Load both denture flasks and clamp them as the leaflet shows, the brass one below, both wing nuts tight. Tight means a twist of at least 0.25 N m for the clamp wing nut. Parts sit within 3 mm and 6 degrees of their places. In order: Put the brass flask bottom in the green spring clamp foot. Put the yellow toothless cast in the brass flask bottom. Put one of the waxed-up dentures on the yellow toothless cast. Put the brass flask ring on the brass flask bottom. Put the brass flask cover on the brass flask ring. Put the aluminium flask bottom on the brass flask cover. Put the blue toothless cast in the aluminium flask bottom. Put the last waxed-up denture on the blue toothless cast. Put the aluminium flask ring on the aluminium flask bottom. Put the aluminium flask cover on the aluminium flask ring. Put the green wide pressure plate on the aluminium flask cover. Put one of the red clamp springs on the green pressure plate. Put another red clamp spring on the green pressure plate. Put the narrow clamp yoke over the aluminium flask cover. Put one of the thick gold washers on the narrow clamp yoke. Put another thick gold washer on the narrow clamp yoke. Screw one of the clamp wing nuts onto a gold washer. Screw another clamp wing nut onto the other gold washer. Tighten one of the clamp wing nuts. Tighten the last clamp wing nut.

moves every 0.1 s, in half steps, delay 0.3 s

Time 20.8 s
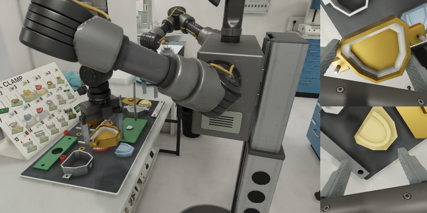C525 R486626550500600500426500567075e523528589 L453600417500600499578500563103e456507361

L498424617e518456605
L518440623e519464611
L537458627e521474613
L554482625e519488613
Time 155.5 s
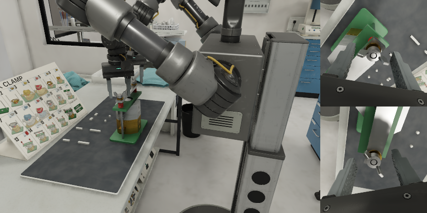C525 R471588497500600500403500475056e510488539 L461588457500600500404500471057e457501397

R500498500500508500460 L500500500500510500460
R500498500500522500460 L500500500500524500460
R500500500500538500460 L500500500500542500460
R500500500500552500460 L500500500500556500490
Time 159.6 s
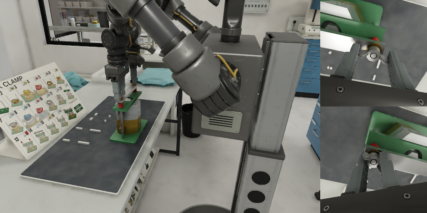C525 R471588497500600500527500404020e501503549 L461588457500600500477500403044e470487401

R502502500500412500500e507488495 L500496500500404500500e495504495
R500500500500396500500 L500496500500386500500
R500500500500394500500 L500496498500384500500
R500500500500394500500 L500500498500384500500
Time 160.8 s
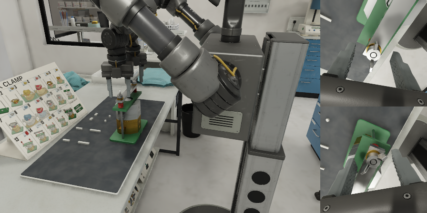C525 R471588497500600500584500554056e504497546 L461588457500600500598500522056e464493399

R500500500500394500500 L502500500500384500500
R500498500500394500500 L500500500500386500500
R500500500500392500500e509486493 L500500498500384500500e492510499
R500500500500392500500 L500500500500384500500
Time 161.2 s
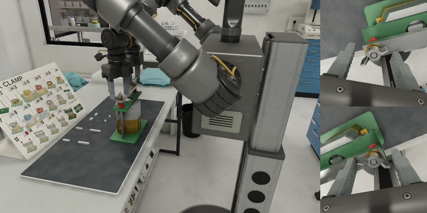C525 R471588497500600500525500597056e506495545 L461588457500600500551500586056e462495398

R502500500500394500500 L502498500500384500500
R502498500498394500500 L502498500500384500500e492510499
R500500500498392500500 L500500500500382498500
R500500500500394500500e510484487 L500500500500384498500
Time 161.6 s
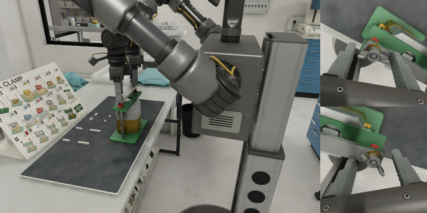C525 R471588497500600500453500588056e507493543 L461588457500600500474500597056e460497397

R500500500500400500500 L500500500500390500500
R500498500500434500500 L500500498500430500500
L500502500500470500500
R500500500500494500500 L500500500
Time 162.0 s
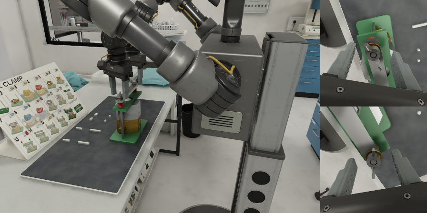C525 R471588497500600500406500535056e509490541 L461588457500600500413500549056e458500397

hold
hold
hold
hold
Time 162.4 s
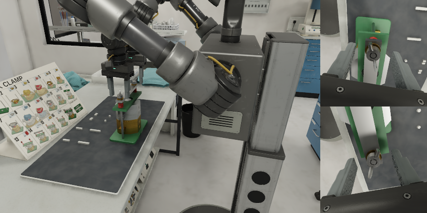C525 R471588497500600500403500523056e509490541 L461588457500600500407500537056e457500397

L500502500
hold
L502502500
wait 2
L500500500
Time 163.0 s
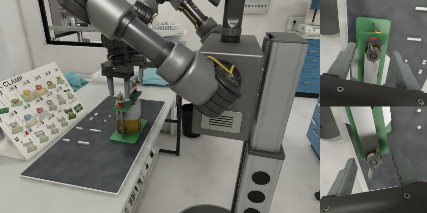C525 R471588497500600500403500523056e509490541 L461588457500600500407500537056e457500397

R500500500500508500460 L500500500500508500460
R500500500500522500460 L500500502500524500460e506492503
R500498500500538500460 L500500502500542500460
R502498500500552500460 L500500500500558500460
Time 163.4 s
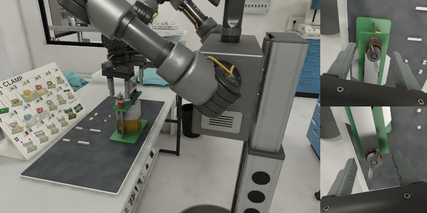C525 R471588497500600500403500523056e509490541 L461588457500600500407500538056e457500397

R502500500500568500462 L500500500500578500460
R500500500500586500500e497508508 L500500500500600500500e510488503
R500500500500600500500 L500500500500614500500
R500500500500606500500 L500500500500618500500
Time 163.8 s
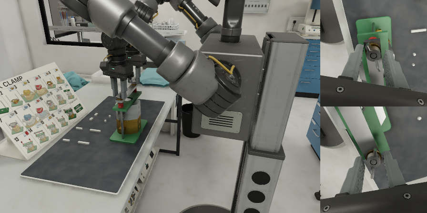C525 R471588497500600500413500550021e508491542 L461588457500600500424500565022e458499397

R500500500500606500500e493510507 L500500500500620500500
R500500500500606500500 L500500500500620502500
R500500500500606500500 L500498500500620502500e514482504
R500500500500606500500 L500498500500620500500
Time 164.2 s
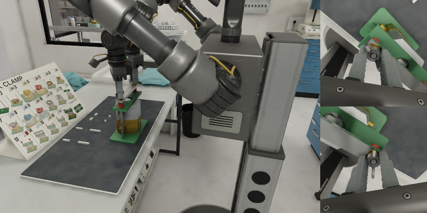C525 R471588497500600500464500593020e507493544 L461588457501600500491500600021e460497398

R500500500500606500500 L500498500500620500500
R500500500500606500500e495508505 L500498500500620500500e516484504
R500500500500606500500 L500498500500620500500
R500500500500606500500 L500498500500620500500
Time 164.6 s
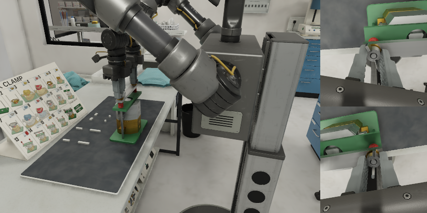C525 R471588497500600500527500596020e506495545 L461589457500600500560500580021e461495398

R500500500500606500500 L500498500500622500500
R500500500500606500500e496508504 L500498500500620500500e516484504
R500500500500606500500 L500498500500620500500
R500500500500608500500 L500498500500620500500
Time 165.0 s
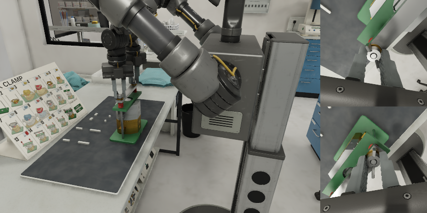C525 R471588497500600500589500546020e504498547 L461589457500600500600500500021e464492399

R500500500500606500500 L500498500500620500500
R500500500500606500500e496508504 L500498500500620500500e516486504
R500500500500606500500 L500498500500620500500
R500500500500606500500 L500498500500620500500
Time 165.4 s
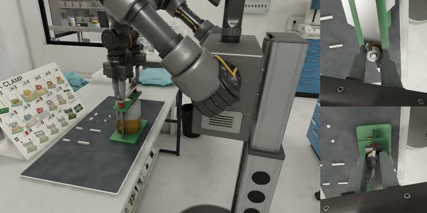C525 R471588497500600500597500474020e503500548 L461589457500600500567500426021e467489400

R500500500500584500500 L500498500500594500500
R500500500500546500500 L500498500500552500500
hold
hold
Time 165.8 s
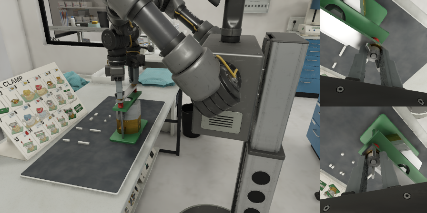C525 R471588497500600500555500417020e502502549 L461589457500600500492500400021e469487401

hold
R500500500500486500536 L500498500500484500535
R500500500500468500500 L500500500500462500500e498500498
R500502500500440500500e504490496 L500500500500428500500
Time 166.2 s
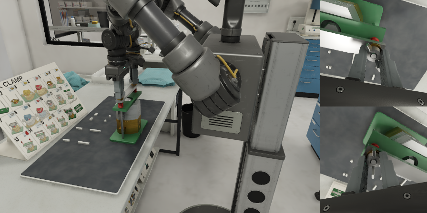C525 R471588497500600500545500411020e501503549 L461589457500600500479500402021e469487401

R502502500500418500500 L500500500500400500500
R502500500500404500500 L500500500500384500500
R500500500500402500500e507488495 L500500498500382500500e489510493
R500500500500400500500 L500500498500380500500
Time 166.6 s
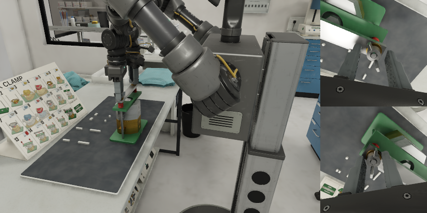C525 R471588497500600500568500427041e502501549 L461589457500600500513500401053e468488401

R500498500500400500500 L500500500500380500500
R500498500500400500500 L500500500500380500500e489510495
R500500500500400500500 L500500500500382500500
R500500498500400500500e507486491 L500500500500382500500
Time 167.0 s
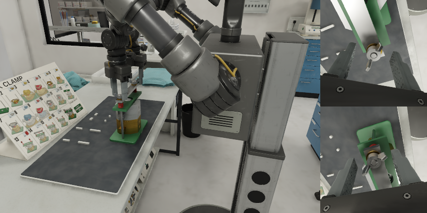C525 R471589497500600500599500486056e503499548 L461589457500600500581500441056e465491400

R500500500500402500500 L500500500500382500500
R500498500500402500500 L500500500500380502500
R502500500500402500500 L502500500500380502500e492510497
R500500500500402500500e509486491 L502500500500382500500
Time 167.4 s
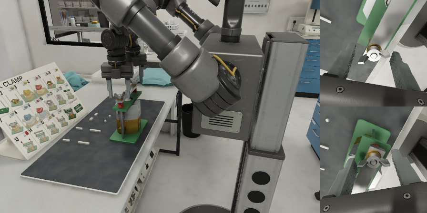C525 R471589497500600500585500553056e504497546 L461589457501600500598500520056e463493399

R500500500500400500500 L500498500500380500500
R500498500500400500500 L500498500500380500500
R500500500500400500500 L500500500500380500500e490510499
R500500500500402500500 L500502500500382500500
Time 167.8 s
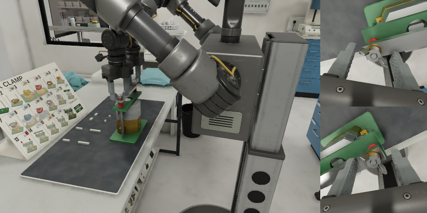C525 R471588497500600500533500594056e506495545 L461589457500600500552500585056e461495398

R500500500498400500500e509486493 L500500500500380500500
R502500500498400500500 L502500500500380500500
R502498500500400500500 L500500500500380500500e492510497
R500498500500400500500 L500500500500380500500
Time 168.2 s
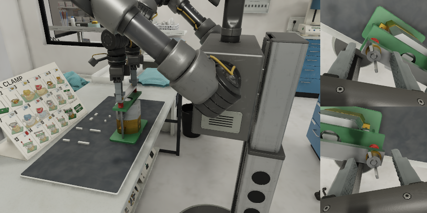C525 R471589497500600500466500594056e507493543 L461589457500600500473500596056e459498398

R500500500500402500500 L500500500500382500500
R500500500500402500500 L500500500500382500500e492510499
R500500500500400500500 L500500500500380500500
R500498500500400500500e509486489 L502500500500380500500
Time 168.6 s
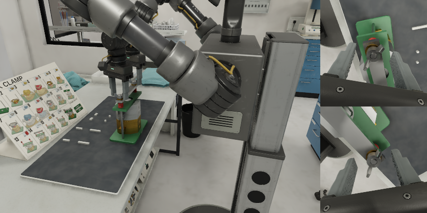C525 R471588497500600500413500550056e508491541 L461589457500600500411500545056e457500397

R500500500500408500500 L502500500500388500500
R500500498498440500500 L500500498500426500500
R500500500498474500500
L500500500
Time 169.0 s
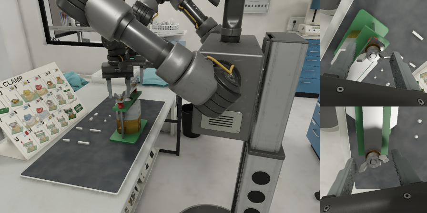C525 R471588497500600501401500484056e509489539 L461589457500600500406500465056e455503398

hold
hold
R500500498502516500460 L500500500500516500460
R500500498500532500460 L500500500500532500460e506492499
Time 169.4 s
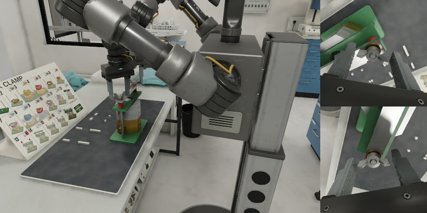C525 R471588497500600500406500466056e510489540 L461589457500600500417500445056e455503397

R500500500500550500460 L500500500500550500460
R500500500500566500490e498504504 L500500500500566500460
R500500500500586500490 L500498500500586500490
R500500500500604500490 L500498500500604500490
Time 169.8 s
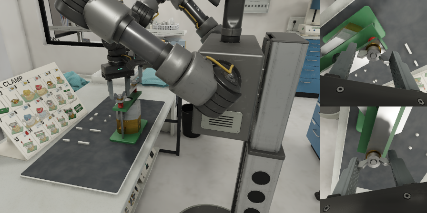C525 R471588497500600500402500479045e509489540 L461589457500600500410500457045e456502397

R500500500500612500500 L500498500500612500490e510486501
R500500500500614500500e493510509 L500498500500616500500
R500500500500614500500 L500498500500616500500
R500500500500616500500 L500498500500616500500
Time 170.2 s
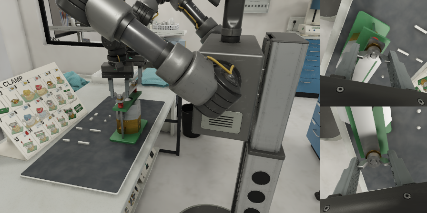C525 R471588497500600500408500540045e508491542 L461589457500600500402500518045e457501397

R500500500500616500500e495510507 L500498500500616500500e512486501
R500500500500616500500 L500498500500616500500
R500500500500614500500 L500498500500616500500
R500500500500616500500 L500498500500616500500
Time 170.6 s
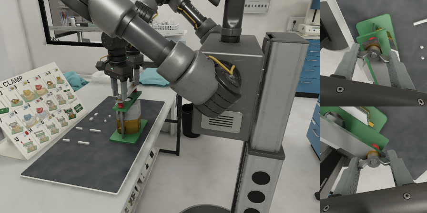C525 R471588497500600500465500593045e507494544 L461589457500600500444500583045e459498398

R500500500500616500500e493510507 L500498500500616500500e512484503
R500500500500616500500 L500498500500616500500
R500498500500614500500 L500498500500616500500
R500498500500614500500e495510505 L500498500500614500500e514486504
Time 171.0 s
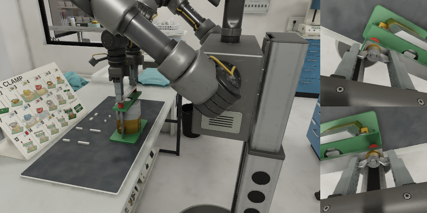C525 R471589497500600500542500591045e505496546 L461589457500600500521500598045e460496398

R500498500500616500500 L500498500500616500500
R500498500500616500500 L500498500500616500500
R500498500500614500500e493510505 L500498500500616500500
R500498500500616500500 L500498500500616500500
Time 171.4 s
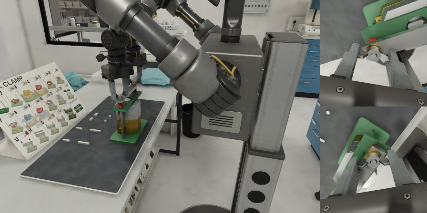C525 R471589497500600500594500533045e504499547 L461589457500600500585500553045e463493399

R500498500500616500500 L500498500500616500500e516484504
R500498500500614500500 L500498500500614500500
R500498500500614500500e495508505 L500498500500616500500
R500498500500608500500 L500496500500610500500
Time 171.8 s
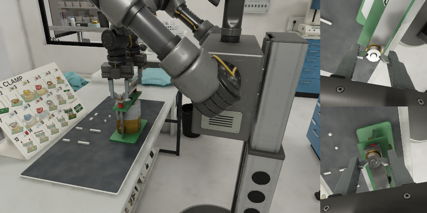C525 R471589497500600500590500456045e502501548 L461589457500600499597500476045e465491400

R500498500500570500500 L500496500500572500500
R500498500500530500500
hold
hold
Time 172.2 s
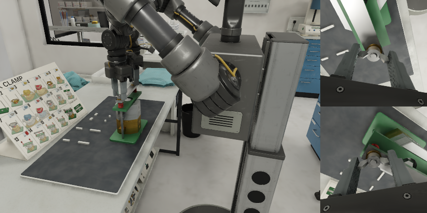C525 R471589497500600500536500407045e501503549 L461589457500600500554500416045e467489401

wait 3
L500494500
hold
hold
R500498500500484500512 L500494500500484500511
R500500500500462500500 L500496500500464500500
R500500500500428500500e506490497 L500496500500428500500e498502496
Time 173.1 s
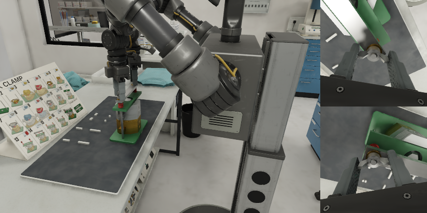C525 R471589497500600500530500405045e501503549 L461589457500600500549500413045e467489401

R500500500498400500500 L500496500500400500500
R502500500500384500500 L502500500500384500500
R502500500500382500500e509486495 L500500500500382500500
R500500500500382500500 L500500500500380500500
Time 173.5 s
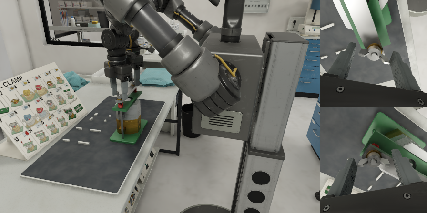C525 R471589497500600500568500426057e502502549 L461588457500600500582500442056e466490400

R500500500500380500500 L500500500500380500500e490510497
R500500500500382500500 L502500500500380500500
R502500500500380500500e507484491 L500500500500380500500
R500498498500380500500 L500500500500380500500
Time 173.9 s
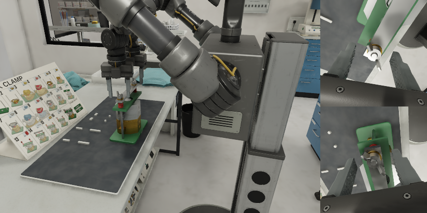C525 R471589497500600500600500499057e503500548 L461588457500600500598500521056e463493399

R500498500500380500500 L500500500500380500500e492510497
R500500500500380500500 L500502498500380500500
R500500500500382500500e509486491 L502500500500380500500
R500500500500380502500 L502500500500380500500
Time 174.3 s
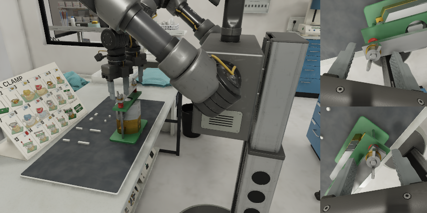C525 R471589497500600500568500573057e504497546 L461589457500600500550500586056e461495398

R500500500500382500500 L500500500500380500500e492508499
R502500500500380500500 L500500498500380500500
R500498500500382500500e509484489 L500498500500380500500
R500498500500380500500 L500500500500380500500
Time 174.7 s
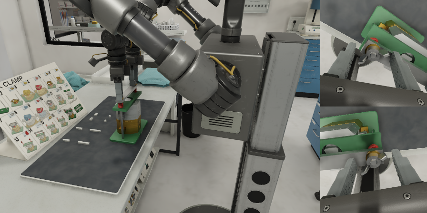C525 R471589497500600500492500600057e506495544 L461589457500600500470500595056e459498398

R500498498500380500500 L500500500500380500500
R500500500498380500500e509486491 L500500500500380500500e492510499
R500500500498388500500 L500500500500388498500
R502500502500426500500 L502500500500426498500
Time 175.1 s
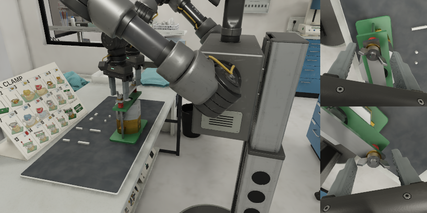C525 R471589497500600501429500570057e507492542 L461589457500600500415500552056e458499397

L502500500
hold
hold
hold
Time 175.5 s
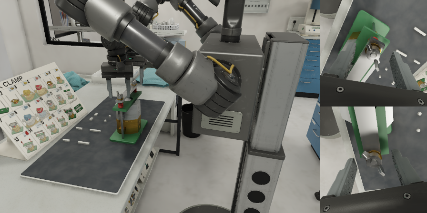C525 R471589497500600500401500513057e509490541 L461589457500600501400500490056e456502397

hold
L500502500
hold
L502502500
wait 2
